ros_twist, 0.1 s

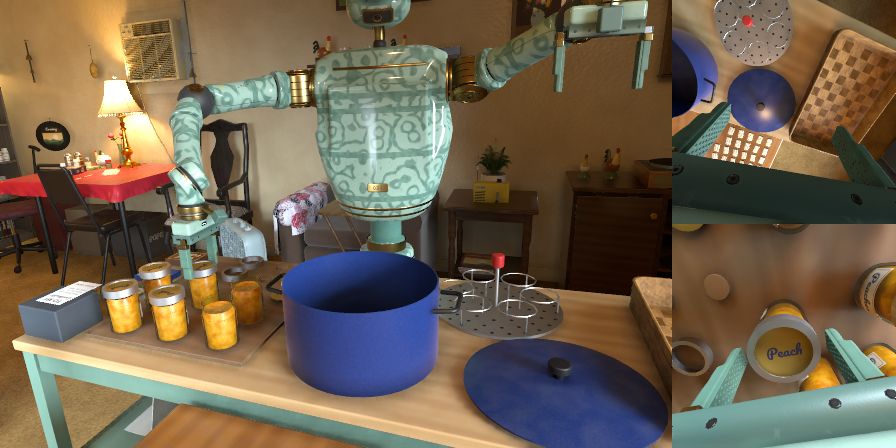R 501 -369 890, 0 0 -100, 99 -11 0, 86. L 522 435 1263, 0 0 -100, 0 100 0, 110. Base. Camera 1428 198 1282, -93 -24 -28, -23 97 -5

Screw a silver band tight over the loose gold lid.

right_twist: {linear: {x: 0.000, y: 0.000, z: 0.000}, angular: {x: 0.00, y: 0.00, z: 0.00}}
right_gripper: {position: 0.093}
left_twist: {linear: {x: 0.000, y: 0.000, z: 0.000}, angular: {x: 0.00, y: 0.00, z: 0.00}}
left_gripper: {position: 0.110}
cmd_vel: {linear: {x: 0.000, y: 0.000}, angular: {z: 0.00}}
